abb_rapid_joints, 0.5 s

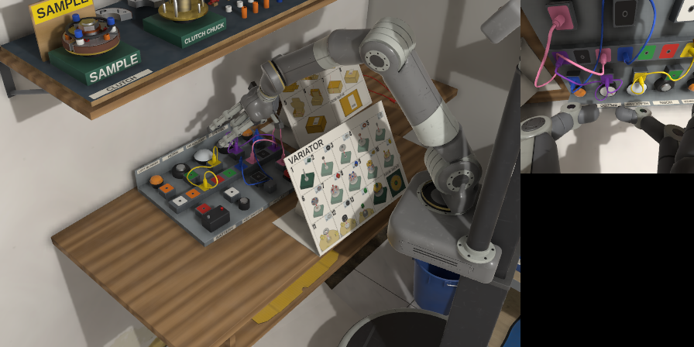R joints -33 27 -42 108 15 28 -91, 696 -50 1034, 46 -16 -87, 40 91 5, 22, tips 0 -24 158, 30 125 157, 0 22 160, -30 125 157. Torso joints 764. Base. Camera -122 1311 2116, 39 -68 -63, -87 -49 -1
MoveAbsJ [-33.4,27.2,-41.9,107.6,14.9,28.3,-91.4], vmax, fine, tool0;
g_MoveTo 22.0;
Set_thumb [0.0,-23.5,157.8];
Set_index [30.3,124.8,156.7];
Set_middle [0.0,21.7,159.9];
Set_ring [-30.3,124.9,156.6];
Set_torso [763.7];
Set_base [0.0,0.0,0.0];

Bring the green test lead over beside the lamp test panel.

MoveAbsJ [-45.1,21.3,-58.6,114.9,11.4,35.4,-74.2], vmax, fine, tool0;
g_MoveTo 22.2;
Set_thumb [0.0,-23.7,157.7];
Set_index [30.3,125.0,156.5];
Set_middle [0.0,21.9,159.8];
Set_ring [-30.3,124.9,156.5];
